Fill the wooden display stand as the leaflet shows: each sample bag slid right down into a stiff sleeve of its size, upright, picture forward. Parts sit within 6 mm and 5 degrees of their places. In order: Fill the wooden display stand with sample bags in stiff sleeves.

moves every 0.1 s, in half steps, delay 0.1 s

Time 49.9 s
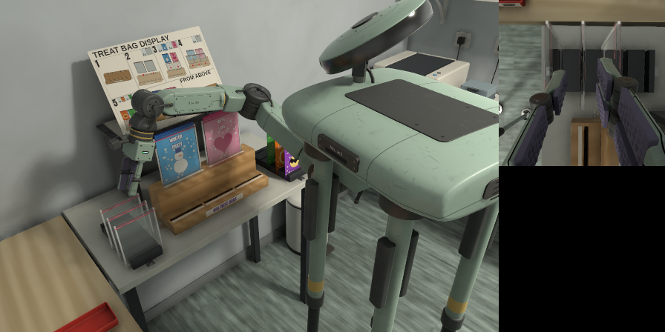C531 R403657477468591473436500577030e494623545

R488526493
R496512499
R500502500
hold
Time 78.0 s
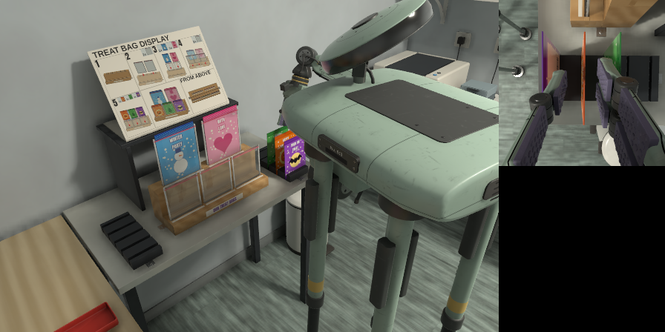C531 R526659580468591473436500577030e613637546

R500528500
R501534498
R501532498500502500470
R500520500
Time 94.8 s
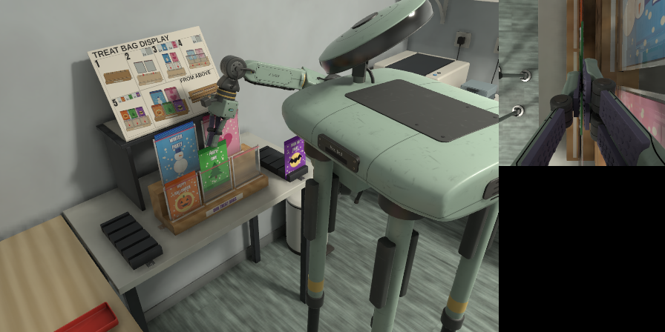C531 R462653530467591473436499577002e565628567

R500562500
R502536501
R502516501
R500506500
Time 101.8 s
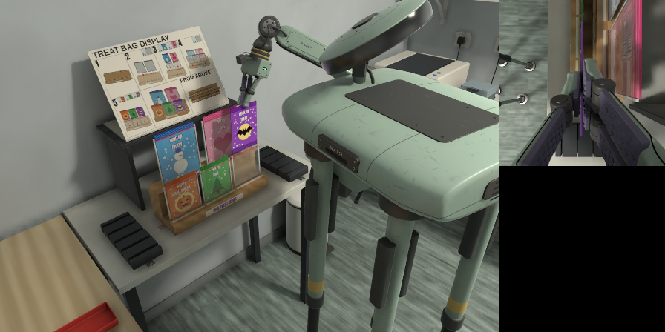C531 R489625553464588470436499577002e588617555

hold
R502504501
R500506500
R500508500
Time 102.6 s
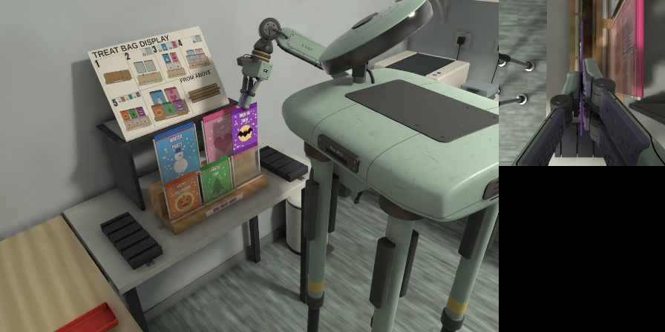C531 R490627553464589471436499577002e588618556

R492510493504500495500
hold
hold
hold
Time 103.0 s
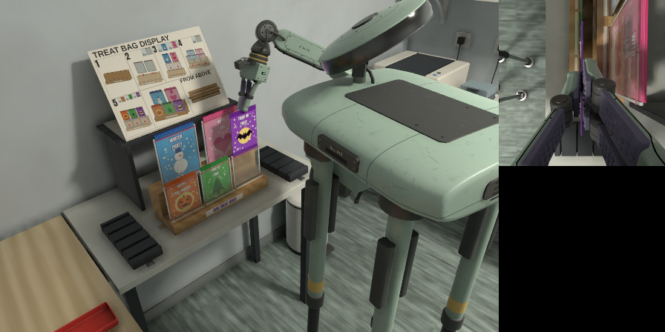C531 R489628552466590473436499577002e587617556

R498512499
R498528499501500498500
R498552499
R497572497
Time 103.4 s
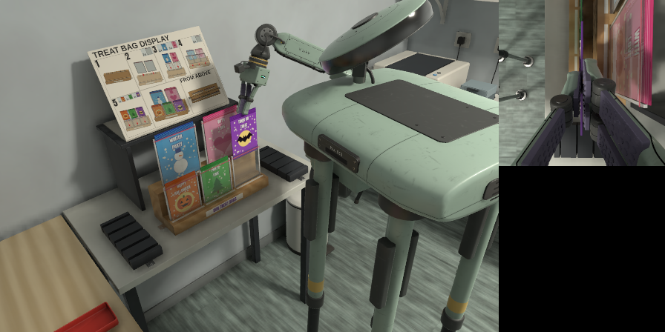C531 R488634552467590473436499577002e588620556

R499588497
R500590500
R500590500e520538503
R500582500
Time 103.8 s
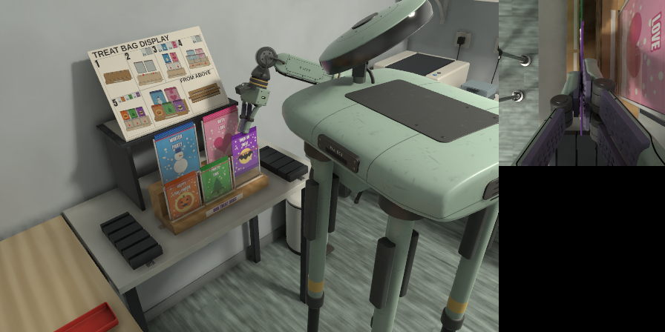C531 R488654551467590473436500577002e593629558

R500560500
R500540500
R502518501
hold
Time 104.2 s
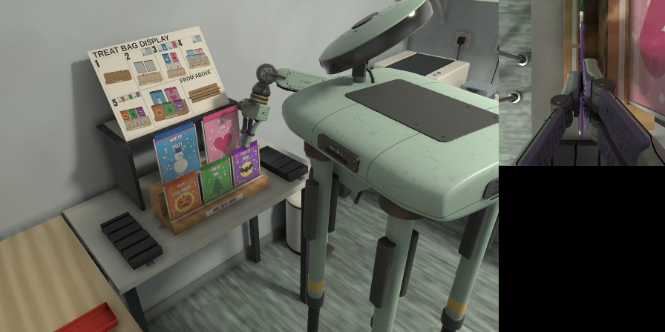C531 R488663551467590473436499577002e595634558

hold
hold
R500500500501500498510
hold
hold
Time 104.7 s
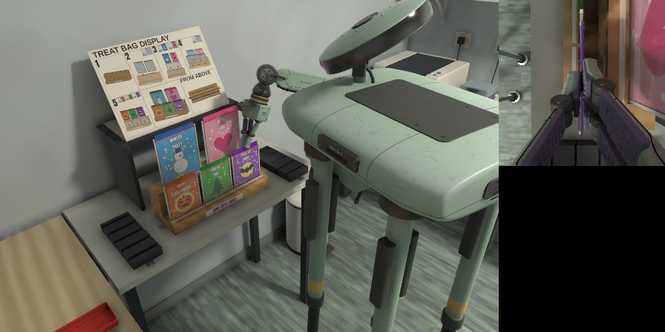C531 R488663552467591473436500577008e594633558

hold
R500494500500500500514
R502482501
R507464503
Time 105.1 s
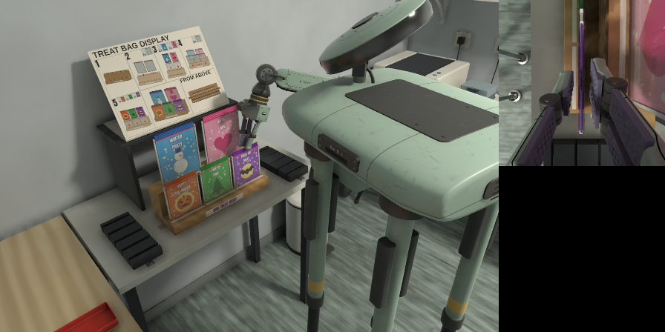C531 R488662552467591473436500577023e594632558

R516446504
R531438492500500500540
R549442478500500500540
R562450466498500499540
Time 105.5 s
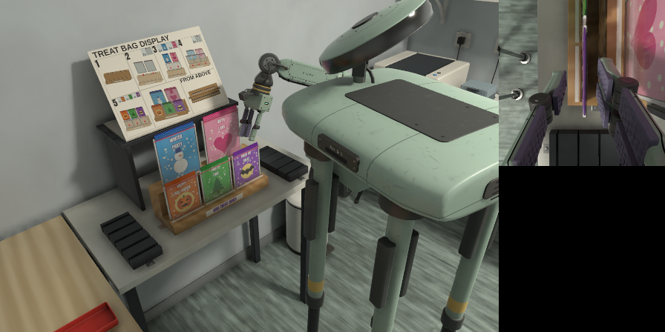C531 R493651551467591474436499577037e598628555

R564460462498500499540
R551470466498500499540
R534480479498500499540
R519490488499500497540
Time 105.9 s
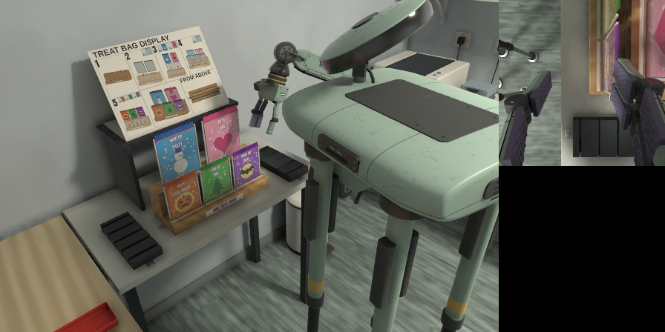C531 R505643544467590473436499577071e606628549

R508498495501500498540
R501500498500498500536
hold
hold
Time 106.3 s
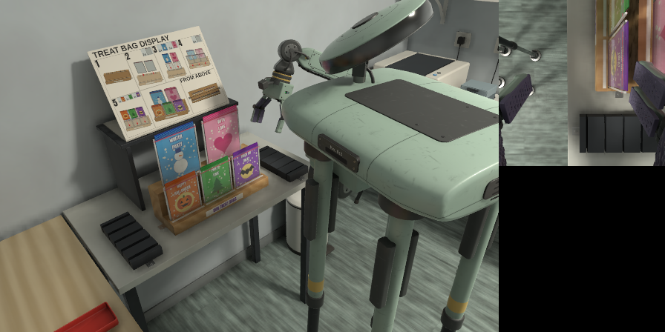C531 R507642543467591473436499577106e606628548

hold
hold
hold
hold
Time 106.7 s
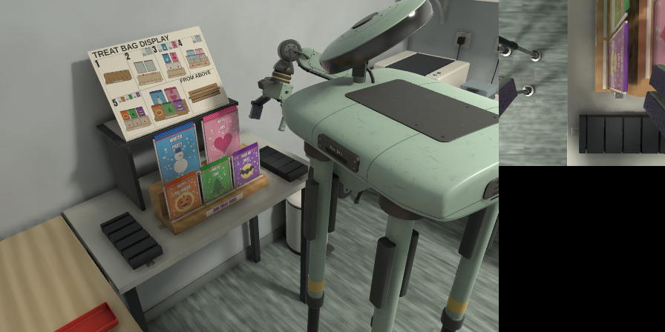C531 R507642543467591473436500577120e606628548

hold
hold
hold
hold
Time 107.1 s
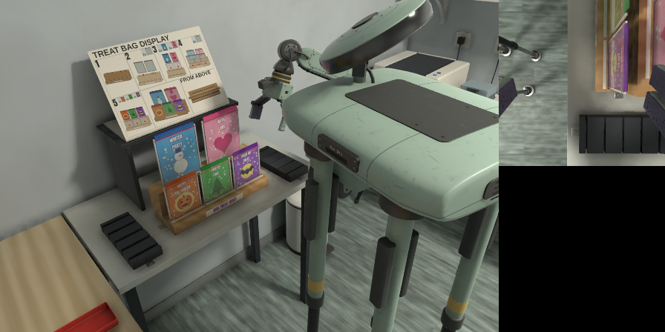C531 R507642543467591473436500577120e606628548

hold
hold
hold
hold
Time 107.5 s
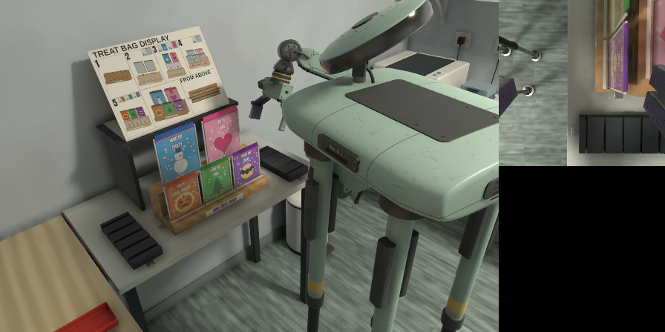C531 R507642543467591473436500577120e606628548

done
